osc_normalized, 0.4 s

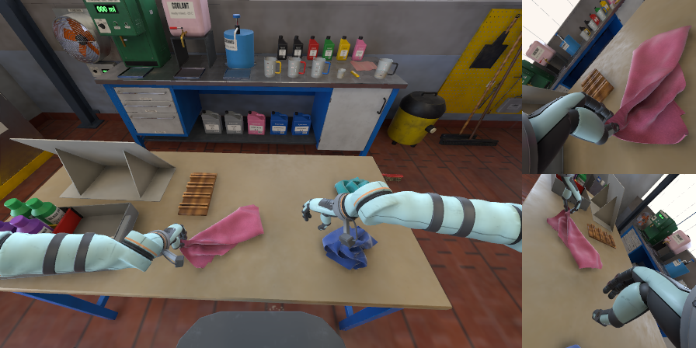R 377 -150 1001, 0 0 -100, 72 69 0, 30, tips 13 18 105, 18 61 105, 3 61 105. L 356 250 903, 0 0 -100, -100 5 1, 0, tips 15 -38 102, 18 -49 106, 5 -45 104. Base. Head 0 45. Camera 85 0 1505, 69 0 -72, 0 -100 0

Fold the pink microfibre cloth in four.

[0.007, 0.039, -0.016, -0.001, 0.001, -0.028, 0.25, 0.000, 0.000, 0.000, 0.000, 0.000, 0.000, 0.000, 0.000, 0.000, 0.006, -0.004, 0.005, 0.000, 0.000, 0.000, 1.00, 0.000, 0.000, 0.000, 0.000, 0.000, 0.000, 0.000, 0.000, 0.000, 0.000, 0.000, 0.000, 0.000, 0.000]
